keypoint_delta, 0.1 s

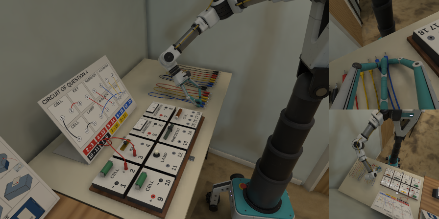R 189 703 984, 61 70 -35, -79 53 -31, 14, tips 0 -1 198, 15 11 198, 18 -10 178. Base. Camera 711, 0 60 80, 100 0 0

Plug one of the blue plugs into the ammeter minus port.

R497469496487511497509496506t500511495i486490494m500500500 B500500500
